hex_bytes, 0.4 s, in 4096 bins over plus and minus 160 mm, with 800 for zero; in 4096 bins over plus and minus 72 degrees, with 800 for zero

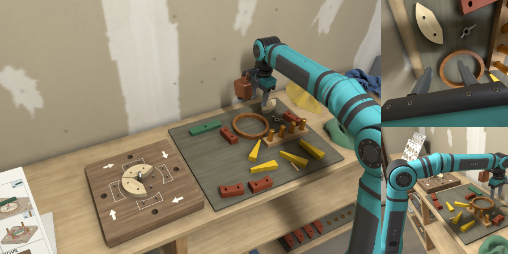R 270 746 1003, -1 100 0, 51 0 -86, 57. Camera 1710, -1 67 75, 100 1 0

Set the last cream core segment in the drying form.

A697D59488077FF6A57BE
